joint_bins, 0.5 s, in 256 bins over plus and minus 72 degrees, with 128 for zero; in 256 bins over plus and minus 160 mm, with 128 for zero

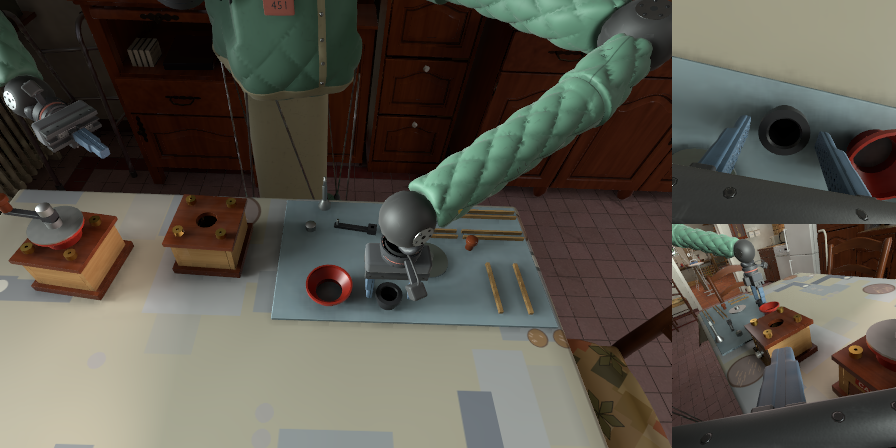R joints 52 124 -104 142 35 34 20, 332 -452 185, 72 65 -22, 67 -74 0, 0. L joints 92 32 -111 107 85 -70 -121, 707 53 49, 0 1 -100, -28 -96 0, 68. Torso joints 644. Base. Camera 1078 -175 716, -63 19 -75, 26 97 3

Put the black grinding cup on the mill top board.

128 128 128 128 128 128 128 0 128 128 128 128 128 128 128 91 128 128 128 128
